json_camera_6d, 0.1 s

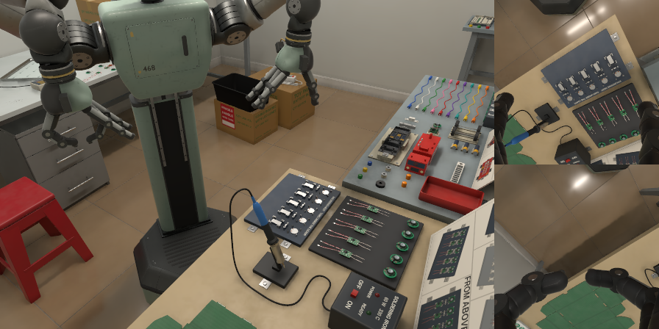R -352 -44 781, 4 82 57, 92 -25 29, 16, tips 0 -18 129, 23 99 133, 0 16 131, -23 99 133. L 108 -162 938, -7 83 55, 95 -11 30, 126, tips 0 76 145, 23 -101 131, 0 -74 147, -23 -101 131. Base. Camera 711, -4 -82 -57
{"right": {"position": [-0.352, -0.044, 0.781], "rotation": [-0.384, -0.511, 0.769, 0.922, -0.250, 0.295], "gripper": 0.016, "thumb": [0.000, -0.018, 0.129], "index": [0.023, 0.099, 0.133], "middle": [0.000, 0.016, 0.131], "ring": [-0.023, 0.099, 0.133]}, "left": {"position": [0.108, -0.162, 0.938], "rotation": [-0.310, -0.544, 0.780, 0.948, -0.115, 0.297], "gripper": 0.126, "thumb": [0.000, 0.076, 0.145], "index": [0.023, -0.101, 0.131], "middle": [0.000, -0.074, 0.147], "ring": [-0.023, -0.101, 0.131]}, "base": [0.000, 0.000, 0.000]}

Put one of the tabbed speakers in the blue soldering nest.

{"right": {"position": [-0.352, -0.044, 0.781], "rotation": [-0.384, -0.511, 0.769, 0.922, -0.250, 0.295], "gripper": 0.016, "thumb": [0.000, -0.018, 0.128], "index": [0.023, 0.103, 0.128], "middle": [0.000, 0.016, 0.131], "ring": [-0.023, 0.103, 0.128]}, "left": {"position": [0.117, -0.166, 0.937], "rotation": [-0.355, -0.528, 0.772, 0.935, -0.185, 0.303], "gripper": 0.126, "thumb": [0.000, 0.076, 0.145], "index": [0.023, -0.103, 0.129], "middle": [0.000, -0.074, 0.147], "ring": [-0.023, -0.103, 0.129]}, "base": [0.000, 0.000, 0.000]}
